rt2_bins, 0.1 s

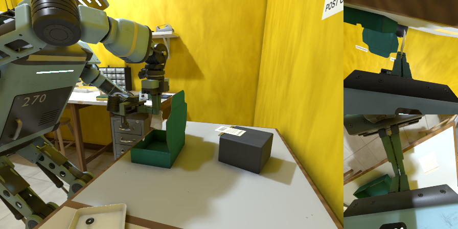R 549 60 850, 1 0 -100, 33 94 1, 2. L 527 68 850, 94 -34 -1, 34 94 0, 2. Base. Camera 763 -614 1028, -22 94 -26, 97 22 0

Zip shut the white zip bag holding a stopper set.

0 128 128 128 128 128 128 253 128 128 128 128 128 128 254 128 128 128
